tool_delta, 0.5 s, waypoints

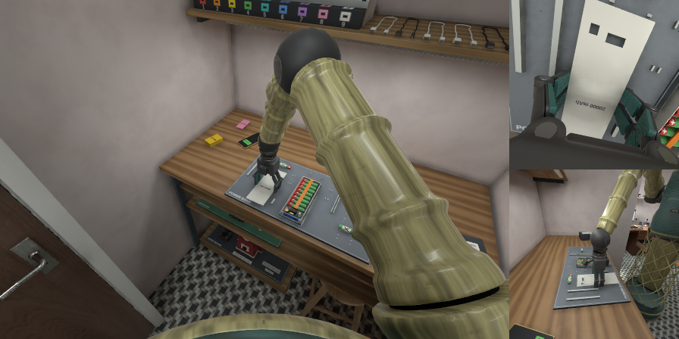R 57 771 717, 1 100 -4, 85 -3 -52, 83. Base. Camera 797, 0 69 72, 100 0 0

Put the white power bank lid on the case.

R499511455500501478494 B500500500
